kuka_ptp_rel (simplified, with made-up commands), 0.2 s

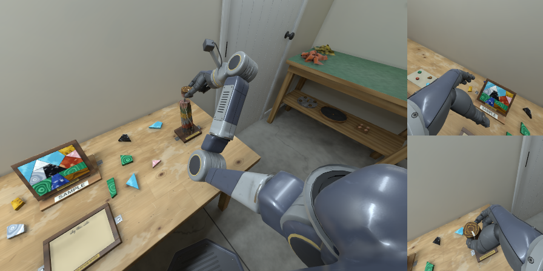R joints -17 61 41 91 2 -102 22, 614 -160 1075, 20 74 -65, 93 -35 -10, 23, tips 15 20 124, 15 70 125, 6 45 63, -10 42 56, -22 42 51. L joints 98 45 -32 130 62 -97 65, 361 422 1086, 66 -38 -64, -50 -87 0, 96, tips 15 12 123, 21 -106 124, 4 -106 125, -13 -107 122, -28 -104 102. Torso joints 536. Base. Head -21 48. Camera 107 -27 1396, 62 -24 -74, -36 -93 0

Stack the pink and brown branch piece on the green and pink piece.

R: PTP_REL {A1 3.60, A2 3.37, A3 0.08, A4 -8.49, A5 3.77, A6 -1.62, A7 -4.77}
R: GRIP(7.2)
